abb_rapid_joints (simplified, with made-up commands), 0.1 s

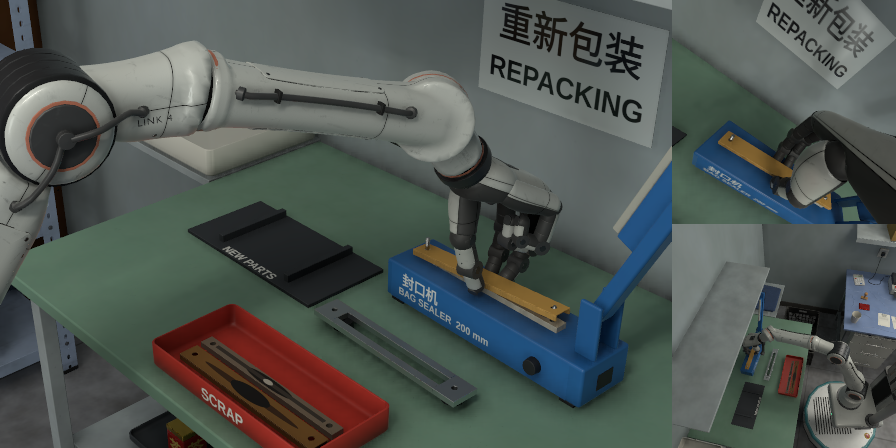R joints 26 26 80 -1 42 -28, 732 -282 85, 1 -1 -100, 96 -27 1, 22, tips 21 42 176, 34 86 178, 9 86 178, -15 61 79, -31 60 72. Torso joints 337. Base. Camera -336 -787 791, 72 50 -48, 57 -82 0
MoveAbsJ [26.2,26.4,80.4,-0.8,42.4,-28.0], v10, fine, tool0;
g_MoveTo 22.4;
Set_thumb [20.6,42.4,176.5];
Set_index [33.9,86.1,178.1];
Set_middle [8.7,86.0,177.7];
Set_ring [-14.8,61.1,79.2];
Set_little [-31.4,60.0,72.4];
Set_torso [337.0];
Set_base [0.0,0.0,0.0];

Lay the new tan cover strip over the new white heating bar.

MoveAbsJ [26.2,26.5,80.6,-0.7,42.3,-28.0], v40, fine, tool0;
g_MoveTo 7.8;
Set_thumb [21.5,53.5,173.7];
Set_index [32.3,80.7,176.1];
Set_middle [9.1,80.7,175.6];
Set_ring [-15.1,61.6,78.8];
Set_little [-30.7,59.9,72.5];
